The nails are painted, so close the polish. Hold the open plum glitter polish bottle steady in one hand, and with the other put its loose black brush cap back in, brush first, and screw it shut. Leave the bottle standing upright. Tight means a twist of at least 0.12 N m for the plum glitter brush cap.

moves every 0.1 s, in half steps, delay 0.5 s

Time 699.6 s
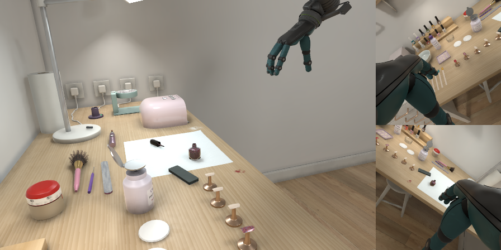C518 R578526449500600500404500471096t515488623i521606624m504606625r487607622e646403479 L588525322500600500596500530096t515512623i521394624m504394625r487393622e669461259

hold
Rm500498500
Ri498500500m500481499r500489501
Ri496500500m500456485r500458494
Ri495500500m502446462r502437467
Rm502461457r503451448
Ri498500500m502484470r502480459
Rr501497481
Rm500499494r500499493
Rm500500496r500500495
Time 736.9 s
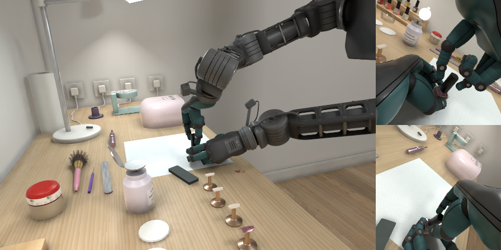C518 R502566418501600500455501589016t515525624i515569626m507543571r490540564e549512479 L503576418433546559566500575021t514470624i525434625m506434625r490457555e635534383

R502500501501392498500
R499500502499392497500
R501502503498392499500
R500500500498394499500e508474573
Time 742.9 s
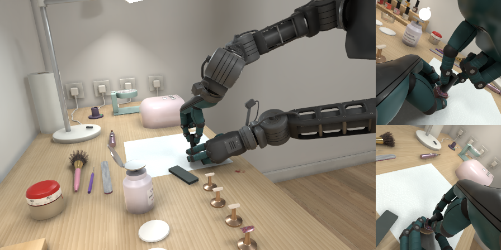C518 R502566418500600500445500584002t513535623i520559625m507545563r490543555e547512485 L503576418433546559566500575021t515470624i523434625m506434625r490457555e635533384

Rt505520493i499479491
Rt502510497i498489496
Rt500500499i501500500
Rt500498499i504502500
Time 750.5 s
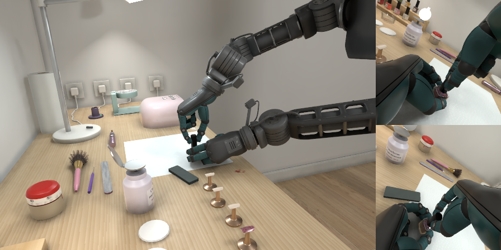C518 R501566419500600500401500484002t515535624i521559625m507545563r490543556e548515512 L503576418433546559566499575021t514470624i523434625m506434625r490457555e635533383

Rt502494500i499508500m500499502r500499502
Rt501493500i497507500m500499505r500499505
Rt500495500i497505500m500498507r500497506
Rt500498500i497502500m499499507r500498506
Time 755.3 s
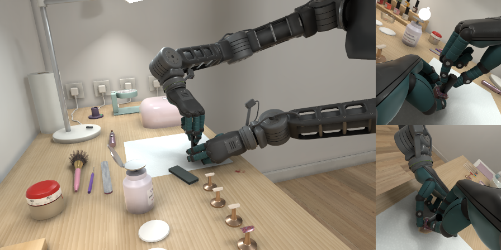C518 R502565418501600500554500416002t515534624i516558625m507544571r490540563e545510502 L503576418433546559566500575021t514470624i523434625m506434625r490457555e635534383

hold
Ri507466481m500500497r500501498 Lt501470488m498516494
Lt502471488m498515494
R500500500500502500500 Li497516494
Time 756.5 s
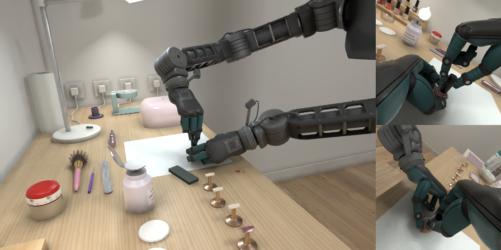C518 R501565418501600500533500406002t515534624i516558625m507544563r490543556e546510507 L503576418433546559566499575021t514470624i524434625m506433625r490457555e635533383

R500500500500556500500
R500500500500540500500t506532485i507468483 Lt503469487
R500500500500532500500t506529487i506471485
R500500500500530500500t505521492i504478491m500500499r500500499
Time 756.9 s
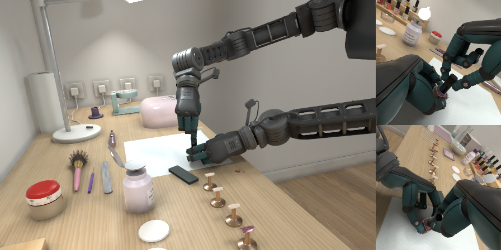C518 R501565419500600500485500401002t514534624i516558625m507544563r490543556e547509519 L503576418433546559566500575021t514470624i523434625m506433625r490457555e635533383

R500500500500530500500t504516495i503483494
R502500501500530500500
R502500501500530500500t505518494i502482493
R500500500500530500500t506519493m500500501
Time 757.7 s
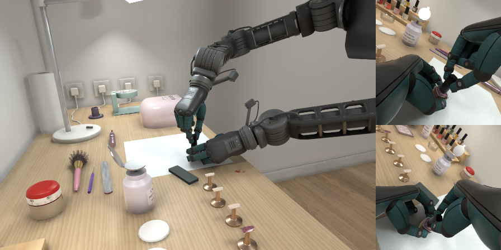C518 R501565419500600500434500425003t513533624i516558626m507545562r490543555e548508523 L503576418433546559566500575021t514470624i523434625m506434625r490457555e635533384

R502498501500530500500t511534484i505469483
R502498501500528500500t512536483i505468482e496500485
R500498500500518500500t513536482 Lt504470488
R500498500502508501500t514536482
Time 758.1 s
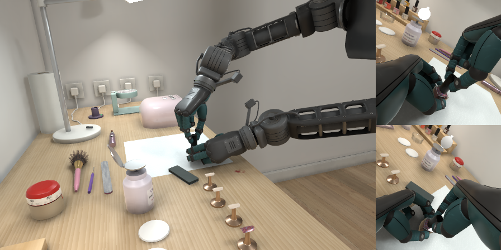C518 R501565419501600500420500440003t512533624i517557625m507545563r490543556e548509521 L503576418433546559566500575021t514470624i523434625m506433625r490457555e635533384

hold
Rt515535482
hold
hold
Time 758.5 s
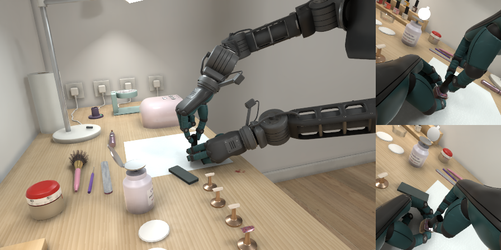C518 R501565419501600500410500457002t510534624i517557625m507545563r490543556e548510519 L503576418433545559566500575021t513470624i523434625m506433625r490457555e635533383

Rt516535482
hold
hold
Rt517535482i506468482
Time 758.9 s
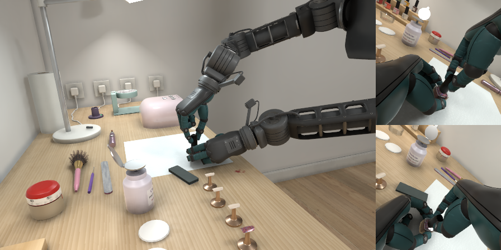C518 R501565419500600500409500458002t510534623i517557625m507545563r490543556e548510518 L503576418433546559566500575021t514470624i523434625m506433625r490457555e635533383

hold
hold
Rt517536481i506469483
hold
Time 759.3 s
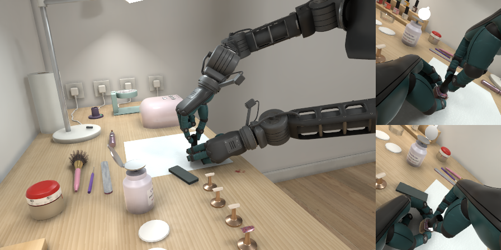C518 R501565419500600500409500458002t510534623i517557625m507545563r490543556e548510518 L503576418433546559566500575021t514470624i523434625m506433625r490457555e635533383

hold
Rt518536481
Lt505470488i498517494m499516493
hold
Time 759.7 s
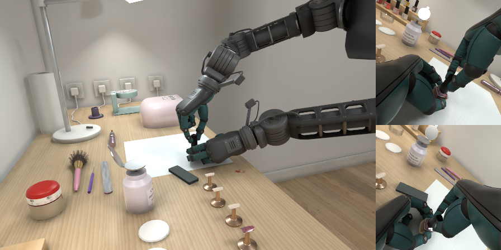C518 R501565419500600500409500458002t511534624i516557625m507545563r490543556e548510518 L503576418433545559566500575021t514470624i523434625m506433626r490457555e635533383

hold
hold
hold
hold
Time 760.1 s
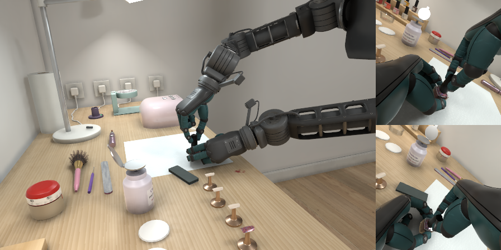C518 R501565419500600500409500458002t512534624i517557625m507545563r490543556e548510518 L503576418433545559566500575021t514470624i523434625m506433626r490457555e635533383

hold
hold
hold
hold
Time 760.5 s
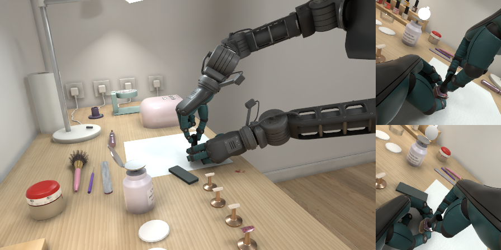C518 R501565419500600500409500458003t513533624i517557625m507545563r490543556e548510518 L503576418433546559566500575021t514470624i524434625m506433626r490457555e635533383

hold
hold
hold
hold
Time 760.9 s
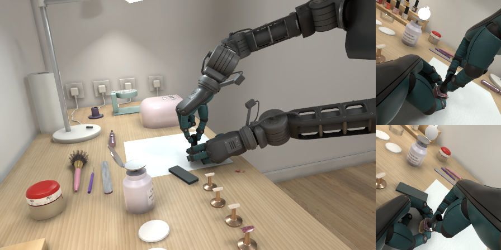C518 R501565419500600500409500458003t513533624i517557625m507545563r490543556e548510518 L503576418433546559566500575021t514470624i524434625m506433626r490457555e635533383

Lt506470488i497518494m499517493
hold
hold
hold
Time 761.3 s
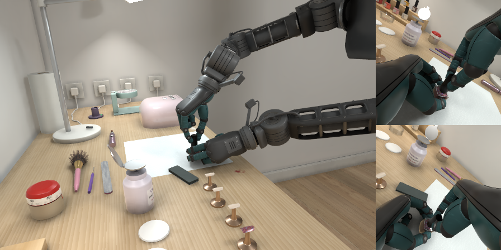C518 R501565419500600500409500458003t513533624i517557625m507545563r490543556e548510518 L503576418433546559566500575021t514470624i524434625m506433626r490457555e635533383

hold
hold
hold
hold
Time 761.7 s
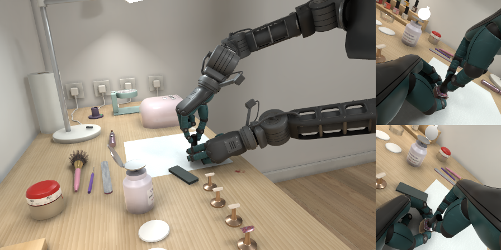C518 R501565419500600500409500458003t513534624i517557625m507545563r490543556e548510518 L503576418433546559566500575021t514470624i523434625m506433626r490457555e635533383

hold
hold
hold
Lt506471489i498517494
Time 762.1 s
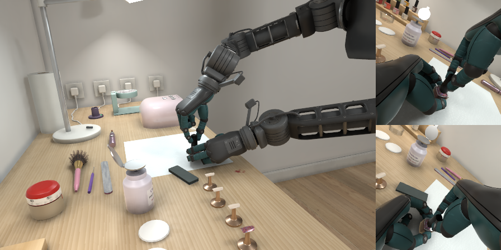C518 R501565419500600500409500458003t513534624i517557625m507545563r490543556e548510518 L503576418433545559566500575021t514470624i523434625m506433626r490457555e635533383

hold
hold
hold
hold
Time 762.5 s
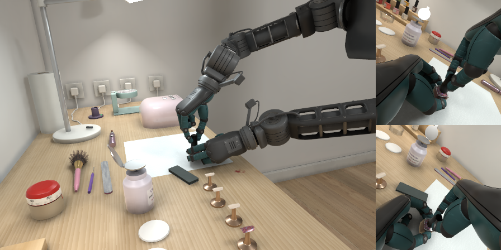C518 R501565419500600500409500458003t513534624i517557625m507545563r490543556e548510518 L503576418433545559566500575021t514470624i523434625m506433626r490457555e635533383

hold
hold
hold
hold
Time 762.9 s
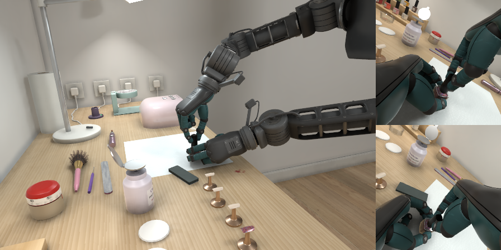C518 R501565419500600500409500458003t513534624i517557625m507545563r490543556e548510518 L503576418433546559566500575022t515470624i524434625m506433626r490457555e635533383

hold
hold
hold
hold
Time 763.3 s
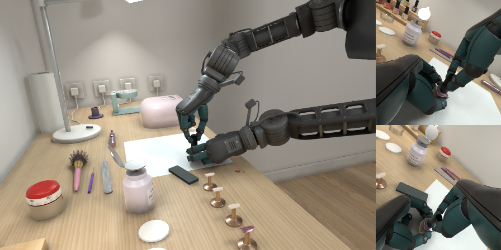C518 R501565419500600500409500458003t513534624i517557625m507545563r490543556e548510518 L503576418433546559566500575022t515470624i524434625m506433626r490457555e635533383

hold
hold
hold
Rt514528488i504476489
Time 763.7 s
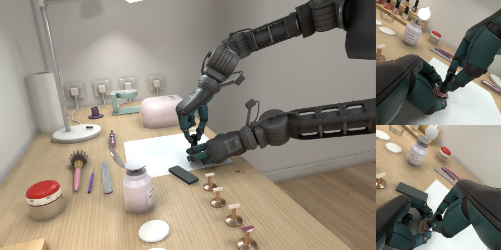C518 R501565419500600500409500458003t513534624i517557625m507545563r490543556e548510518 L503576418433546559566500575022t515470624i524434625m506433626r490457555e635533383

Rt505510497i501491497
Rt500499500i500501500
Rt501497500i500503500
Rt502495500i500504500
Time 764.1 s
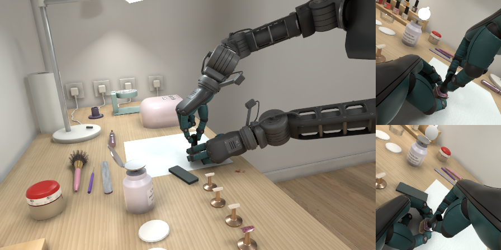C518 R501565419500600500409500458003t513534624i517557625m507545563r490543556e548510518 L503576418433546559566500575022t515470624i524434625m506433626r490457555e635533383

Rt503487500i499514499m500498503r500498504
Rt502490500i498515499m500499503r500497506 Lt503469488m499514494
Rt502494500i499509499m499499509r500497507
Rt501499500i500501500m499499507r500499505
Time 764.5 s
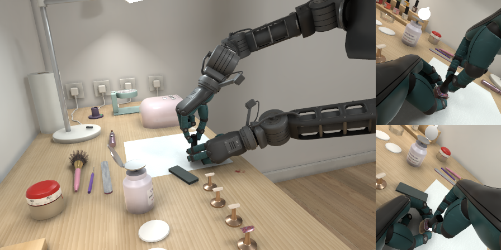C518 R501565419500600500409500458005t511532624i517559626m507545563r490543556e548510518 L503576418433546559566500575022t515471624i524434625m506434625r490457555e635533383

Ri500498501m500500506r500500504
R501498498m500500503
R500490500500492500500t500501500
R500478500500484500500 Lt502469488
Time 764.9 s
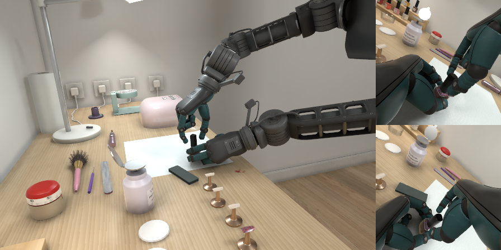C518 R501565419500600500409500459023t514521624i515573625m507544566r490541561e548510518 L503576418433546559566500575022t517471624i524434625m506435625r490457555e635534384

R501466503500476500500
R502460501500470500500m500501501
R500464500500472500500
R500470500500478500500
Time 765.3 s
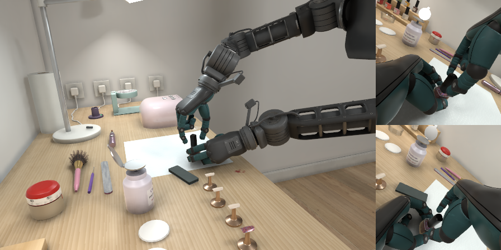C518 R501565418500600500409501458022t515520624i515573626m506543573r490540566e548510518 L503576418433546559566500575022t516471624i523434625m506435625r490457555e635534384

R501484498500488500500 Lt501470488
hold
hold
hold
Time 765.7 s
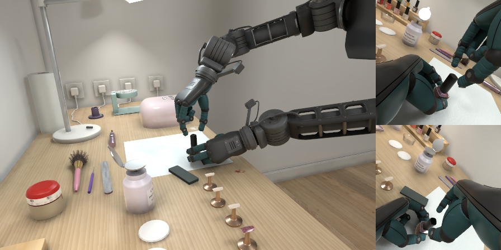C518 R501558419500600500418500443022t515521624i515573626m506543574r490540566e547507520 L503576418433546559566500575022t516471624i523434625m506435625r490457555e635534384

hold
hold
hold
R502502501
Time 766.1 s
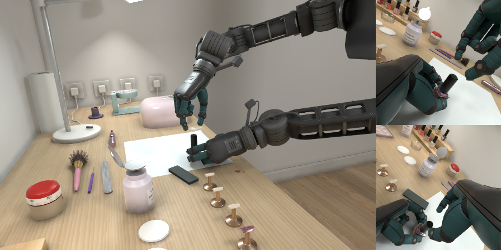C518 R501555418500600500423500437022t515521624i515573626m506544574r490540566e547506522 L503576418433546559566500575022t515471624i523435625m506435625r490457555e635534384

hold
Lt501469487i498517494m500514494
hold
hold
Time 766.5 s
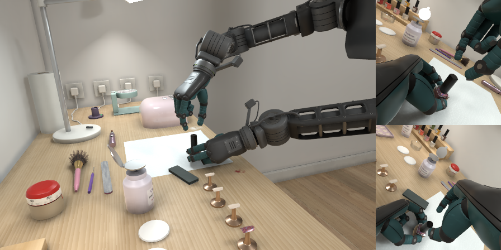C518 R501555418500600500423500437022t515521624i515573626m506544574r490540566e547506522 L503576418433546559566500575022t515471624i523435625m506435625r490457555e635534384

hold
hold
hold
hold
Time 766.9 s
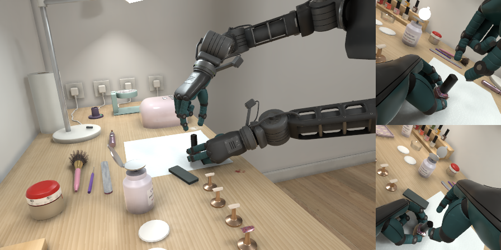C518 R502555419500600500422500437022t515521624i515573626m506544574r490540566e547506522 L503576418433546559566500575022t515471624i524435625m506435625r490457555e635534384

hold
hold
hold
hold
